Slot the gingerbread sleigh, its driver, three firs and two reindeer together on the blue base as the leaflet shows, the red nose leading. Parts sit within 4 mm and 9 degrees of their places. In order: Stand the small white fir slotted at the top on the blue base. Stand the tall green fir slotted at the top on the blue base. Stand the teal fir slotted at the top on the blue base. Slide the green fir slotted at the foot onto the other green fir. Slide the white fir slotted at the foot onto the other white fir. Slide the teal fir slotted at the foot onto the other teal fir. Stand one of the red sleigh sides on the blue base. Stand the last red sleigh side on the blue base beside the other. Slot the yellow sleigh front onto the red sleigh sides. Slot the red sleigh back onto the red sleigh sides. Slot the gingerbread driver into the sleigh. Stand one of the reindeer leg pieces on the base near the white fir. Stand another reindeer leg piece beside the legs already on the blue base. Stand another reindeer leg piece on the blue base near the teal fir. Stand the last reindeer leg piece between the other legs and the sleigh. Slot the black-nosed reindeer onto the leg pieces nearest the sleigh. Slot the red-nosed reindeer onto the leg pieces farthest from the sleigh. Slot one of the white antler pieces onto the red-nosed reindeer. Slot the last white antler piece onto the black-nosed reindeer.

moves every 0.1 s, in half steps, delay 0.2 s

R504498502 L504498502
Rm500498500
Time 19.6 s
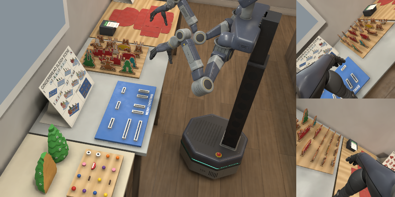C542 R534769757500600500410500543096t515488623i521606624m504606625r487607622l472604602e601772715 L536770644500600500590500457096t515512623i521394624m504394625r487393622l472396602e589766577

Ri498500500m500481499r500489501l500498501
Ri496500500m500456485r500458494l502476507
Ri495500500m502444462r502436467l506446496
Ri496500500m502457456r503447447l507438468
Rm502480467r502475452l504460454
Rl502486464
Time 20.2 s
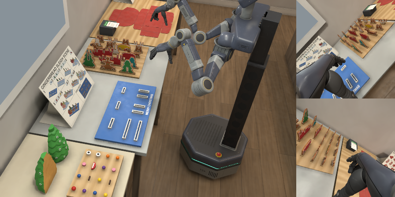C542 R534769757500600500410500543074t515488623i516605624m505549593r489544593l477552599e601772715 L536770644500600500590500457096t515512623i521394624m504394625r487393622l472396602e589766577

Rm500498493r500500493
Rt500501500i500497501m500500495r500500497l501501493
R509502506500496500500t500509501i500486501 L504500491499498502500
R521504513500492500500t500512501i500484501 L503502476500496504500
R540506525500486500500t500515501i500486500l500500499 L504504452501492507500
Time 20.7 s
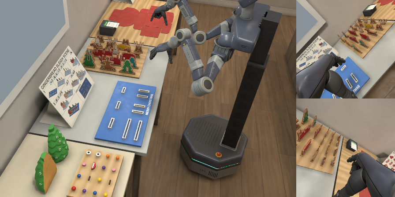C542 R535769757500600500409500542067t515490623i515601625m506543575r490540566l479539560e601772715 L536771643500600500591500458096t515512623i521394624m504394625r487393622l472396602e589766576

R557508536499476502500t500513500i500488500 L505506429502488512500
R570512546500470500500t500513500i500487500 L506506410501484513500
R576514552500468500500t500513500i500487500 L508508402502482516500e575562500
R579516556498466499500t500512500i500488500 L507510397502482516500e556584523
R579516556498464499500t500510500i500489500e492498540 L505510396502482516500e532594543
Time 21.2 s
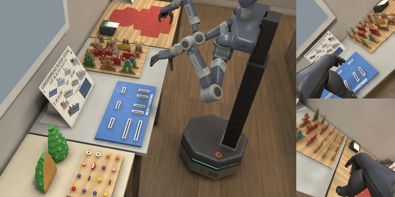C542 R550772767500600500402500520035t515511624i516578625m506544574r490540566l478539559e601777721 L537773623489599501594511469096t515512623i521394624m504394625r487393622l472396602e606778574

R579514556500464500500t500509500i500490500e482454508 L503510396500482515500e516586552
R579514556500464500500t500509500i500496500e473404482 L505512396500480515500e506574554
R580516552501464498500t500503500e474378489 L506512395500480515500e498562553
R580516552501464498500t500502499i500495499m500500499r500500499l501500499e481376516 L506510395500482515500e489550549
R581516555501464498500t500502500i500498500m500500501r500500501l501500500e488382540 L507510397500482515500e482538544
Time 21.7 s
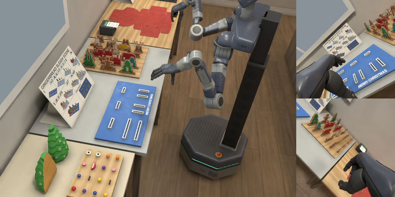C542 R571777782499600499401499487015t515525624i516567625m506543574r490540566l478539559e596760724 L537776594474597500596526487096t515512623i521394624m504394625r487393622l472396602e611800587

R581516555501464498500t500504500i499498500r500500501e497394559 L506510399500482515500e484528534
R580516554503464499500m500500501r500500501e506408571 L505510398500482515500e486518524
R580514554503464499500t500501500i500498500e513422579 L505510396502482516500e483512521
R580514554503464499500t500503499i501495499m500500497r500500498l500500498e521434586 L506510401502482516500e486506514
R580516554501464498500t500502500i500498500m500500499r500500499l500499500e527448589 L505510409500482515500e491502505
